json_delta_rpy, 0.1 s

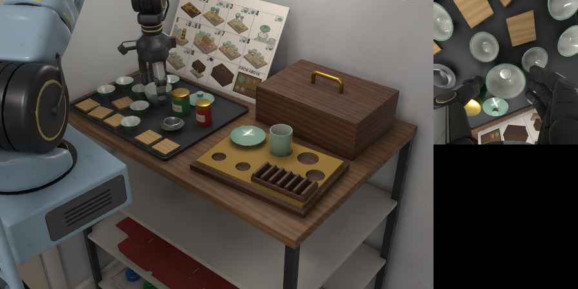R 664 468 67, 2 3 -100, 46 89 3, 92, tips 0 -59 176, 30 57 178, 0 57 178, -30 57 178. Base. Camera -198 -745 838, 56 62 -56, 73 -68 -3

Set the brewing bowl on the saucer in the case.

{"arm": {"grip": 0.53, "thumb": {"thumb_x": 0.0, "thumb_y": 3.1, "thumb_z": 0.0}, "index": {"index_x": 0.0, "index_y": -3.6, "index_z": 0.0}, "middle": {"middle_x": 0.0, "middle_y": -3.6, "middle_z": 0.0}, "ring": {"ring_x": 0.0, "ring_y": -3.6, "ring_z": 0.0}}}
